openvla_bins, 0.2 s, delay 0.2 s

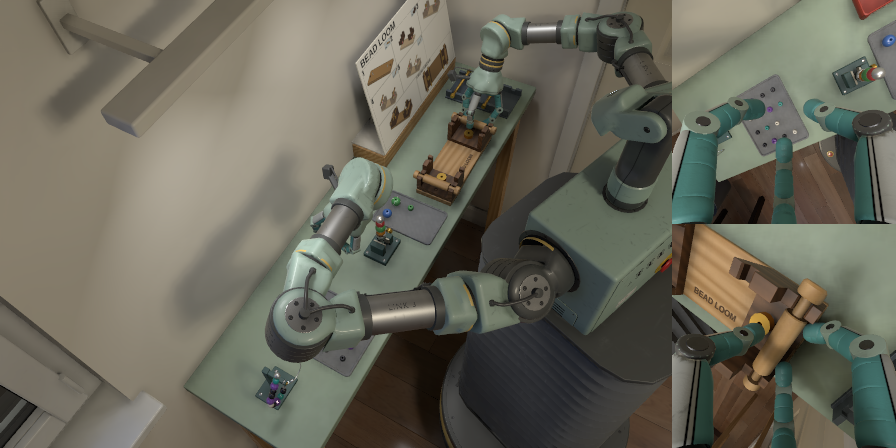R 376 -281 1648, -13 80 59, 54 -44 72, 42, tips 0 -29 146, 25 14 146, -25 14 146. L 3 17 1254, -20 36 91, 52 -75 41, 42, tips 0 29 147, 25 -14 147, -25 -14 146. Base. Camera 1309, -11 -55 -83

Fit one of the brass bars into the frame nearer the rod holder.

128 118 119 129 148 142 60 128 131 128 125 127 128 131 126 128 128 128 128 128 128 128 75 128 128 128 128 128 128 128 128 128 128 128 128
